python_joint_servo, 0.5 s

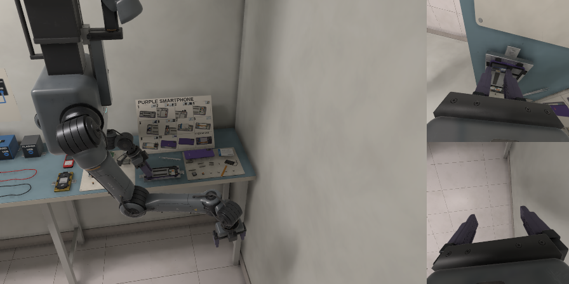R joints 18 -4 17 84 38 -99 34, 515 -317 56, 11 24 -97, 99 5 13, 94. L joints -50 12 -18 131 17 -53 3, 229 180 34, 45 -8 -89, 2 100 -8, 29. Torso joints 561. Base. Camera 239 -1137 1106, 19 80 -56, 98 -21 3
right.servo_j([0.309, -0.078, 0.290, 1.469, 0.662, -1.733, 0.590])
right.gripper.move(0.094)
left.servo_j([-0.865, 0.202, -0.310, 2.287, 0.292, -0.917, 0.051])
left.gripper.move(0.029)
torso.move(0.561)
base.move(0.000, 0.000, 0.000)

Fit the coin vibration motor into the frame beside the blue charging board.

left.gripper.move(0.044)
